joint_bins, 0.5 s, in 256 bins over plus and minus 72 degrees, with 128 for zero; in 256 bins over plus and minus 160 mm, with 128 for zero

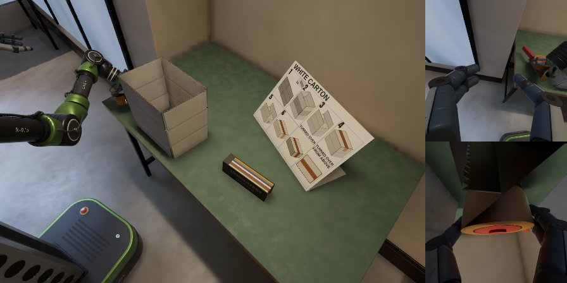R joints -31 30 65 -53 -99 -39, 685 -25 86, 60 -13 -79, 22 98 0, 99, tips 0 -58 146, 12 59 147, -12 59 147. L joints 45 -2 141 79 -111 65, 462 320 313, 86 -12 -50, -13 -99 0, 60, tips 0 39 146, 12 -38 147, -12 -38 147. Torso joints 609. Base. Camera 127 -756 855, 50 31 -81, 53 -85 0

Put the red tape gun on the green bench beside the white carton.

128 130 115 129 135 137 171 128 128 128 128 128 128 128 128 128 128 128 128 128 128 128 121 128 128 128 128 128 128 128 128 128 128 128 128 128
